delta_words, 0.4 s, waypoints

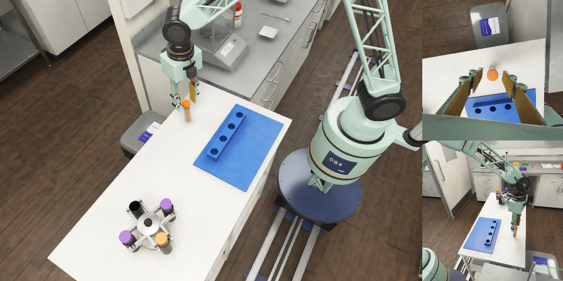R -100 859 766, 0 100 0, 74 0 67, 62. Base. Camera 982, 0 83 56, 100 0 0

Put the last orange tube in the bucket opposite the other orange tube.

R right 0 tipaway 0 close 38 B500500500
